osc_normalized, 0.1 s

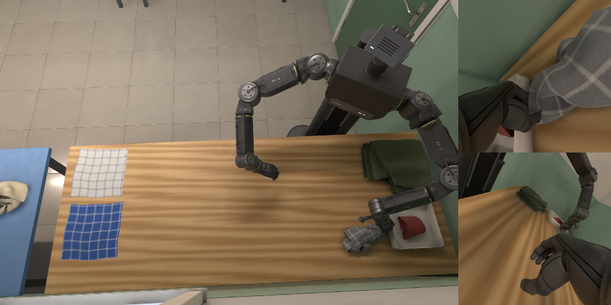R 485 -203 874, -5 13 -99, -34 93 14, 35, tips 12 16 105, 18 63 105, 3 63 105, -11 64 102, -23 65 92. L 460 362 813, -32 6 -95, -46 -88 10, 0, tips 13 -40 102, 17 -49 105, 3 -47 104, -10 -44 102, -23 -46 91. Base. Camera 971 -165 2217, -34 -18 -92, -46 89 0

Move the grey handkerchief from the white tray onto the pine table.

[0.000, 0.000, 0.000, 0.000, 0.000, 0.000, 0.14, 0.000, 0.000, 0.000, 0.000, 0.000, 0.000, 0.000, 0.000, 0.000, 0.000, 0.000, 0.000, 0.000, 0.000, 0.000, 0.004, -0.007, 0.034, -0.015, -0.014, -0.035, 1.00, 0.000, 0.000, 0.000, 0.000, 0.000, 0.000, 0.000, 0.000, 0.000, 0.000, 0.000, 0.000, 0.000, 0.000, 0.000, 0.000, 0.000, 0.000]
